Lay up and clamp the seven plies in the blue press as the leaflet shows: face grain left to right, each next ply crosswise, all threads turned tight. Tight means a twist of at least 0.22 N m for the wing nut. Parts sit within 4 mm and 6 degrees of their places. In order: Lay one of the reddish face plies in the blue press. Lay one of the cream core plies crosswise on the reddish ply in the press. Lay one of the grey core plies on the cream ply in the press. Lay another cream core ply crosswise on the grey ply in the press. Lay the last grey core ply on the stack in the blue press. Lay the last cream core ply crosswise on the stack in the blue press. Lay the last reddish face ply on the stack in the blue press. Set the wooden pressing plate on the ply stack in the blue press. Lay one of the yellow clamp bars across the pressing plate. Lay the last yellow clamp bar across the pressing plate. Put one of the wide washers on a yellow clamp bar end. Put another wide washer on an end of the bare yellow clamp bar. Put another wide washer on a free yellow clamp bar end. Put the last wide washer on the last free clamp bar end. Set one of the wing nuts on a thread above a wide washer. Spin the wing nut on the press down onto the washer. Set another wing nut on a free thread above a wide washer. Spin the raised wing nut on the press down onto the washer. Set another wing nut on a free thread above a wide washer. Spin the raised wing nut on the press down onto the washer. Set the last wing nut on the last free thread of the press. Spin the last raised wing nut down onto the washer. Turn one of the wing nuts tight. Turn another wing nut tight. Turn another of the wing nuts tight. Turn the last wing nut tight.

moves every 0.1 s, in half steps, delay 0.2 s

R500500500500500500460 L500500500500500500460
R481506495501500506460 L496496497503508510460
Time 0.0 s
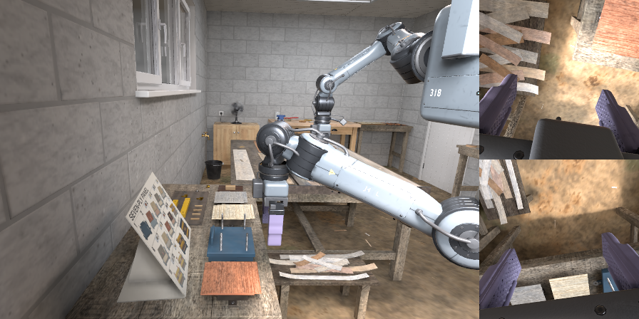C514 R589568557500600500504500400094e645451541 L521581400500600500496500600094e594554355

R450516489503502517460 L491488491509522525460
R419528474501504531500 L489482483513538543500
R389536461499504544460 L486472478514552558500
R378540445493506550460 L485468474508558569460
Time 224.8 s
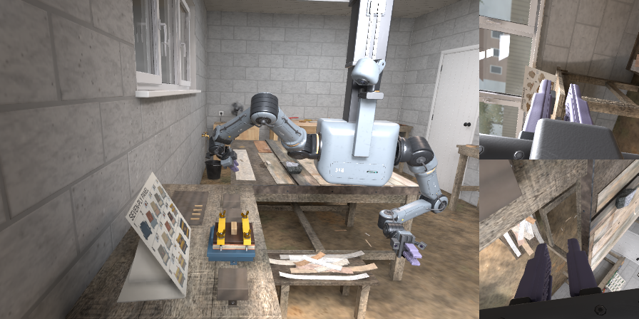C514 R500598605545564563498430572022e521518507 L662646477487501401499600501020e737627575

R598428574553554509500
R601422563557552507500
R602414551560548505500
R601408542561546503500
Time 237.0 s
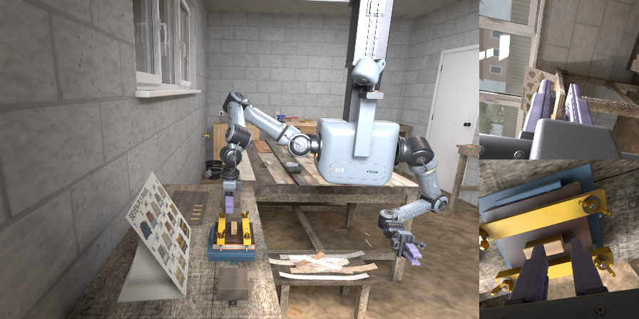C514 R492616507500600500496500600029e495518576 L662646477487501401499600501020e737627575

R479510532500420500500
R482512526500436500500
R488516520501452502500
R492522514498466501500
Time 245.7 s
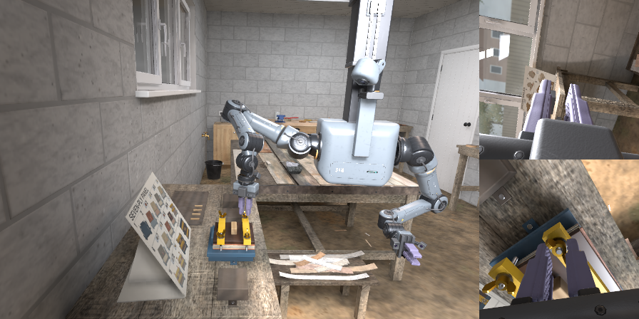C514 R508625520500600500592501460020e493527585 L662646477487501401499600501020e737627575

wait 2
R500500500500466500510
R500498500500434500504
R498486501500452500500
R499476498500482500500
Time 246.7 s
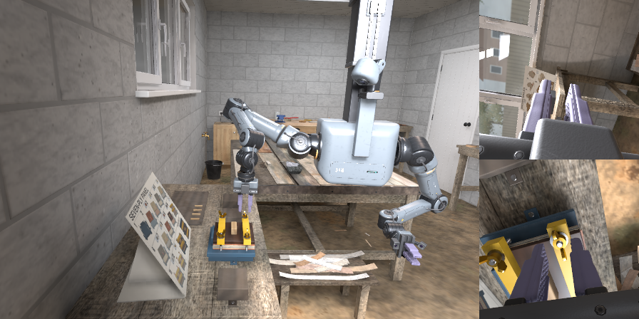C514 R508620519500600500600500494024e494524586 L662646477487501401499600501020e737627575

R475488452500430500500e502474455
R472490445500416500500e500480447
R469494440500408500500e495490446
R469496440500404500500e498492444
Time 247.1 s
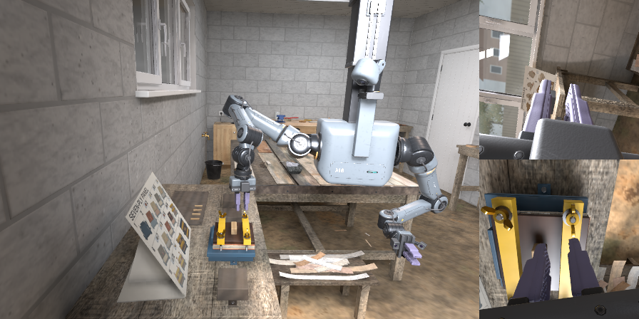C514 R504617511500600500594500533024e495520580 L662646477487501401499600501020e737627575

R469498440500402500500e503486443
R470502441500402500500e503492443
R471504443500400500500
R473506447500400500500
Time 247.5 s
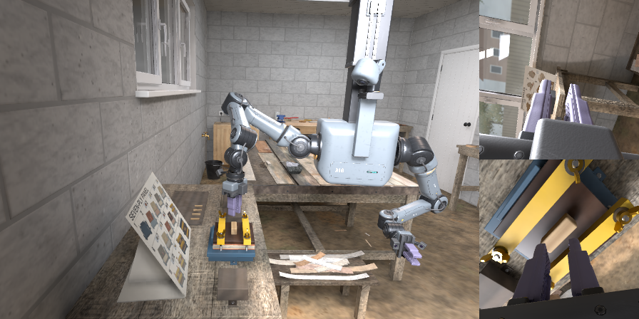C514 R497616498500600500549500587024e495518567 L662646477487501401499600501020e737627575

R475506450498406501500
R477508455497414499500
R480512463500426500500
R483514470500440500500
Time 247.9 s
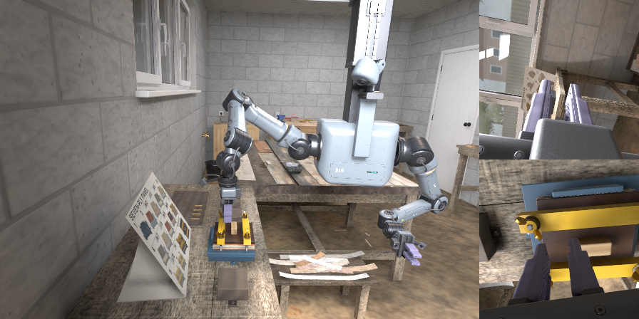C514 R491617486500600500478499598024e497515554 L662646477487501401499600501020e737627575

R489518476500456500500
R492522486498470501500
R496524493498486501500
R499524498
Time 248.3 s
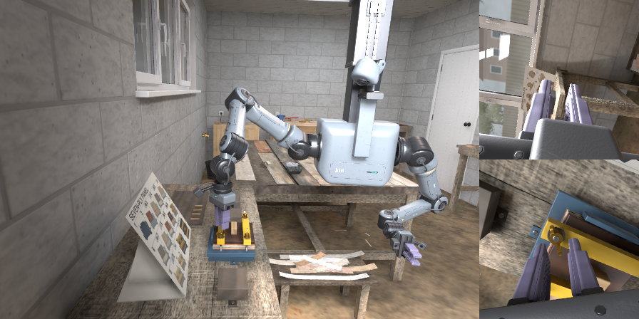C514 R487620479500600501436500577024e500514545 L662646477487501401499600501020e737627575

R500514500
R500504500
hold
hold
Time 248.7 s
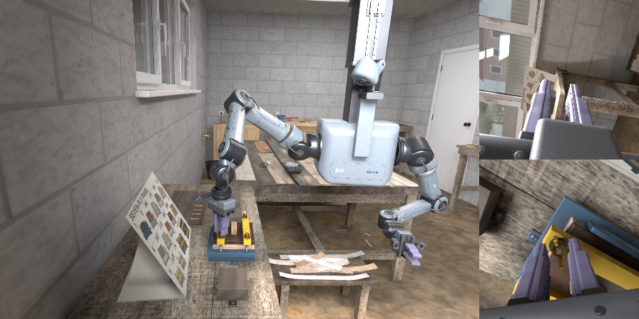C514 R487624478500600500432500573024e499516543 L662646477487501401499600501020e737627575

R500500500500538500491
R500500500500576500500
R501500502500590500500
R500500500500590500500
R500500500500592500500
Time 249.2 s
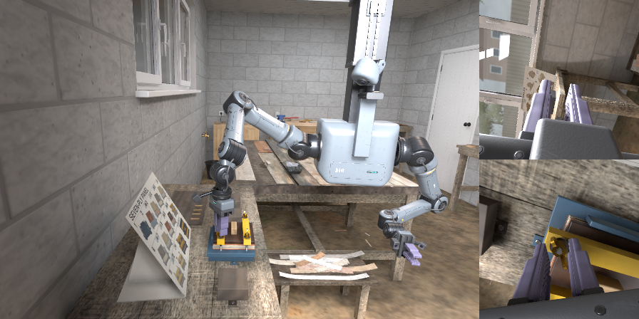C514 R487624478500600500455500589020e497518544 L662646477487501401499600501020e737627575

R500500500500592500500
R500500500500590500500
R500500500500590500500
R500500500499590498500
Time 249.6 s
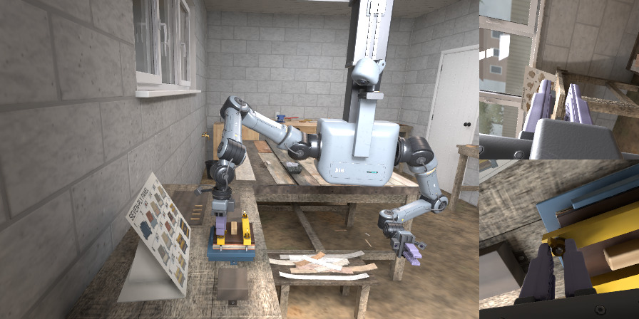C514 R487624478500600500522500598016e494523546 L662646477487501401499600501020e737627575

R500500500499592498500
R500500500500592500500
R500500500500592500500
R500500500500592500497
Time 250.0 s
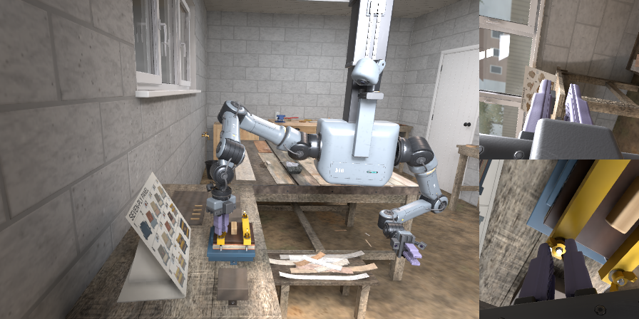C514 R487624478500600500579500562016e492527548 L662646477487501401499600501020e737627575

R500500500500592500505
R500500500500592500500
R500500500500588500500e498504501
R500500500500556500500
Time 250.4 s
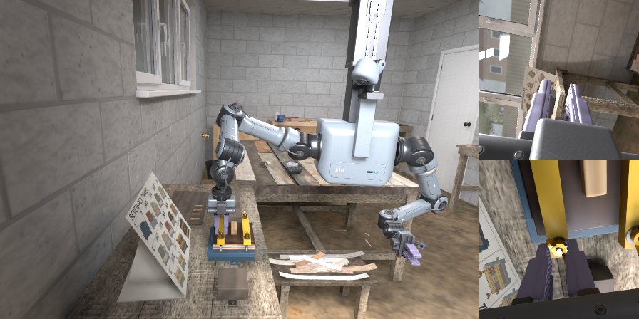C514 R487624478500600500600500498020e490531548 L662646477487501401499600501020e737627575

R500500500500522500500
hold
hold
hold
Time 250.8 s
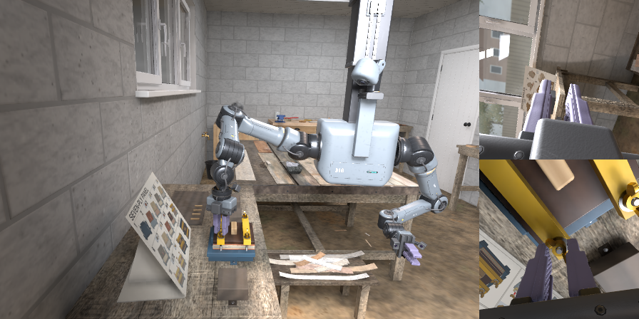C514 R487624478500600500592500460021e490531548 L662646477487501401499600501020e737627575

hold
R500500500500466500510
R500498500500434500504
R500488500500452500500
R500476500500486500537
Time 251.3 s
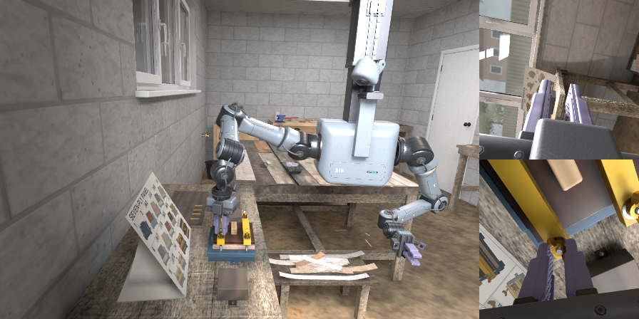C514 R487624478500600500597500478015e490531548 L662646477487501401499600501020e737627575

R506468506500506500500e508476510
R513464516500518500500e510468517
R528460530500528500500e511466533
R540462544500536500500e514464545
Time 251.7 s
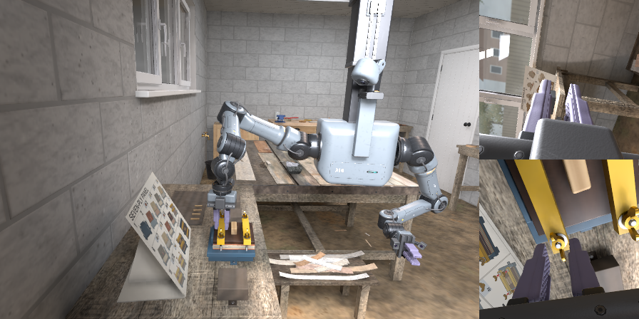C514 R488619479500600500599500488025e491527549 L662646477487501401499600501020e737627575

R550466552500536500500e513466552
R554470557502530499500e516464553
R549476551501518497500e513476548
R539482542500508500500
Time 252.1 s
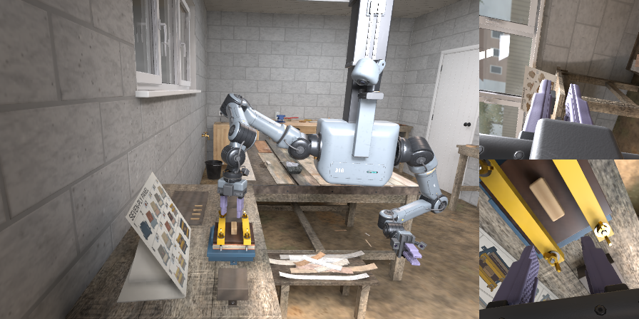C514 R497611489499600500593500463050e494520559 L662646477487501401499600501020e737627575

R529488532
R519494522502500499500
R510496510
hold
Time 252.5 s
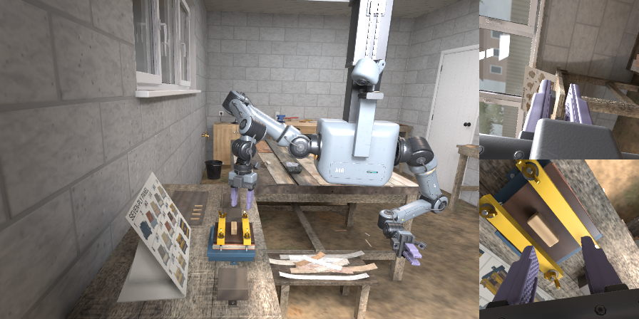C514 R505607498499600499591500458050e495517568 L662646477487501401499600501020e737627575

hold
hold
hold
hold
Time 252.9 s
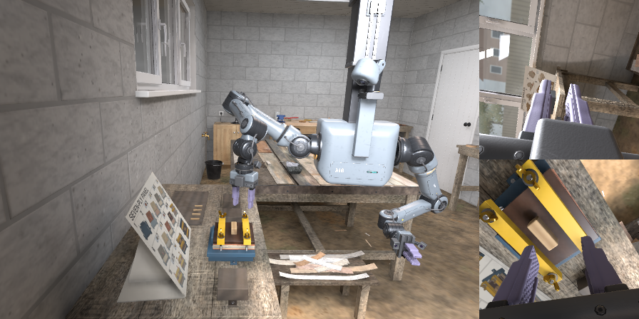C514 R506607498500600500591500458050e496517569 L662646477487501401499600501020e737627575

hold
hold
hold
hold
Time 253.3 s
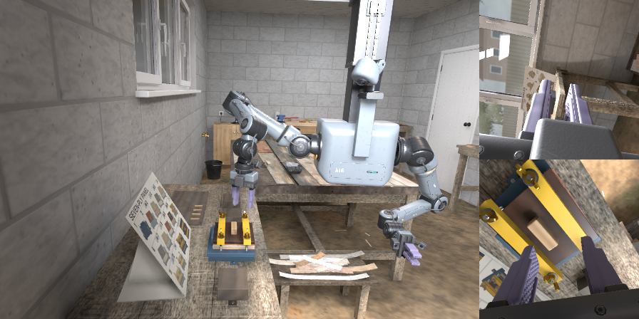C514 R506607498500600500591500458050e496517569 L662646477487501401499600501020e737627575

hold
hold
hold
hold
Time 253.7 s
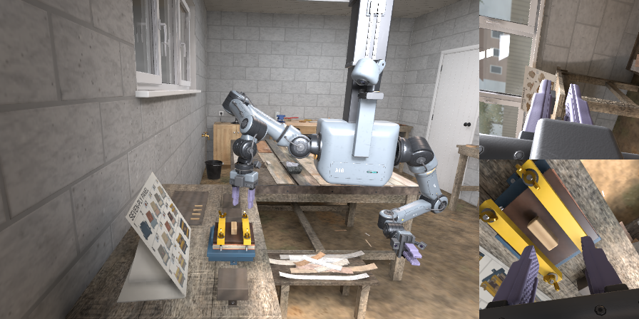C514 R506607498500600500591500458050e496516569 L662646477487501401499600501020e737627575

done
